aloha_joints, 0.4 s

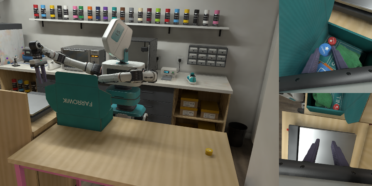R joints 136 68 -112 73 -72 115 -84, 416 -488 282, 0 14 -99, 100 2 0, 40. L joints 103 -3 -100 93 -107 54 55, 444 -211 115, 37 -46 -81, -78 -62 0, 40. Torso joints 328. Base. Camera 1747 619 747, -91 -25 -32, -28 96 4
[1.804, -0.057, -1.752, 1.630, -1.862, 0.944, 0.959, 0.32, 2.382, 1.186, -1.948, 1.267, -1.248, 2.011, -1.466, 0.31, 0.328, 0.000, 0.000, 0.000]

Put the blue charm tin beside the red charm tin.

[1.729, -0.136, -1.796, 1.515, -1.919, 0.898, 0.949, 0.29, 2.381, 1.187, -1.948, 1.266, -1.247, 2.012, -1.466, 0.31, 0.328, 0.000, 0.000, 0.000]
